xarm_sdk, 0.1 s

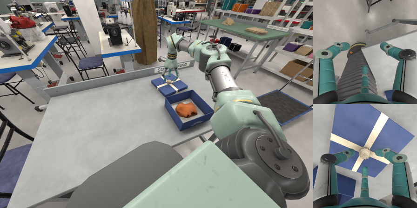R 598 -490 70, 0 0 -100, -10 -99 0, 57, tips 0 -37 147, 32 19 147, -32 18 147. L 402 476 208, 0 0 -100, 100 -2 0, 82, tips 0 49 146, 42 -25 146, -43 -25 146. Base. Head -33 47. Camera 92 -43 505, 57 -37 -73, -54 -84 0
right.set_servo_cartesian([597.7, -489.5, 70.2, 179.9, -0.1, -5.9])
right.set_gripper_position(344)
right.move_thumb(0.0, -36.6, 147.0)
right.move_index(31.7, 18.6, 146.6)
right.move_middle(-31.9, 18.2, 146.6)
left.set_servo_cartesian([402.3, 475.8, 208.4, -179.9, -0.1, 89.1])
left.set_gripper_position(492)
left.move_thumb(0.0, 49.1, 146.5)
left.move_index(42.1, -24.8, 146.3)
left.move_middle(-42.8, -24.8, 146.5)
base.move(0.0, 0.0, 0.0)
head.move(-33.0, 47.0)

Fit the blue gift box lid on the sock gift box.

right.set_servo_cartesian([597.7, -488.8, 68.4, 179.9, -0.2, -5.9])
right.set_gripper_position(345)
right.move_thumb(0.0, -36.4, 146.2)
right.move_index(32.5, 18.3, 146.8)
right.move_middle(-31.8, 18.9, 147.1)
left.set_servo_cartesian([402.2, 476.0, 208.4, -179.9, -0.1, 89.1])
left.set_gripper_position(496)
left.move_thumb(0.0, 49.9, 146.2)
left.move_index(42.2, -24.9, 146.2)
left.move_middle(-42.8, -24.9, 146.4)
base.move(0.0, -0.1, 0.0)
